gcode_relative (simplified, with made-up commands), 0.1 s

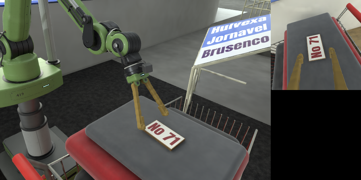R 893 74 983, 57 -5 -82, -9 -100 0, 96. Camera 1180 -365 1394, -56 66 -51, 74 67 5

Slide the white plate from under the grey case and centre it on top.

G91 G1 X-10.0 Y0.2 Z16.5
